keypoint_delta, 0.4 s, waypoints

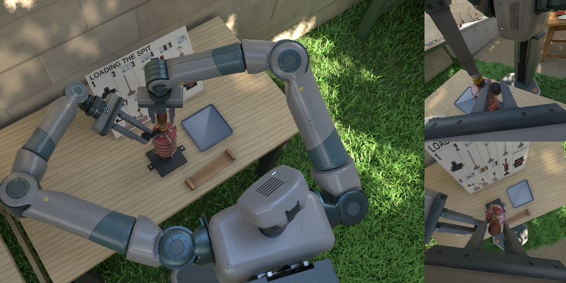R -79 1261 614, 0 100 0, 100 0 3, 47. L -135 1320 578, 81 52 -27, -35 7 -93, 27. Base. Camera 2338, 6 92 39, 100 -6 0

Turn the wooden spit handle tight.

R500500500530500447473499553 L499503499493502478512495528
